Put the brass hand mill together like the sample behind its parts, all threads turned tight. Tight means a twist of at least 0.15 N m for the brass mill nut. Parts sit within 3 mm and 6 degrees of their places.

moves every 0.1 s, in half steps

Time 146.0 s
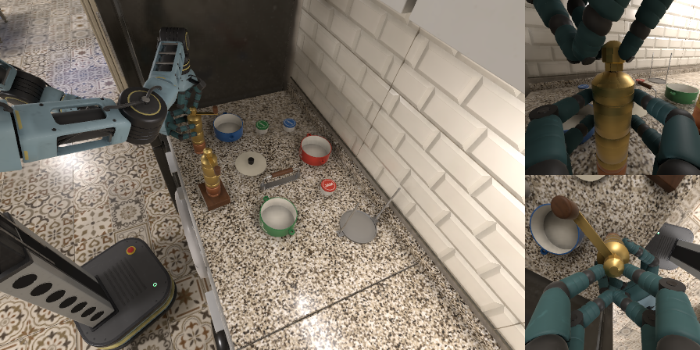C553 R444652436500600500446500416017t518485630i519518630m481505629r481495630e441599359 L447670433600499501501500400040t518529631i519472630m481472631r481529631e323637426

R502500499499522498500
R502500499499516498500
R501498497
hold
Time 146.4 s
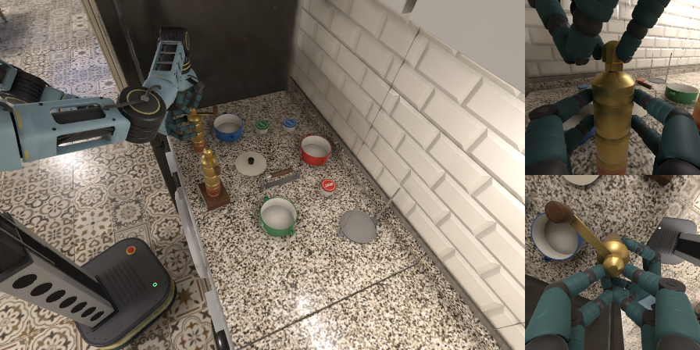C553 R444653437500600500438500422016t518486630i519518630m481505629r481495630e440599360 L447670433600499501501500400040t518529631i519472630m481472631r481529631e323637426

hold
Rt500518492i500471485m500474483r500526483
Rt500506498i500489496m500490495r500510495
Rt500499500i500501500m500501500r500499500
Rt500497500i500503500m500503500r500497500
Rt500496500i500505500m500505500r500495500
Rt501490500i500510500m500515500r500484500
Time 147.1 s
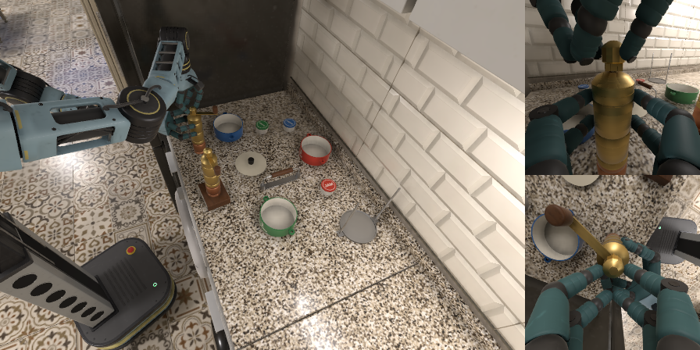C553 R444652437500600500437500422023t518482630i519521630m481508630r481492630e440599360 L447670433600499501501500400040t518529631i519472630m481472631r481529631e323637426

Rt501489501m500515501r500485501
Rt501494501i500503501m500513501r500487501
Rt500500501i500498501
hold
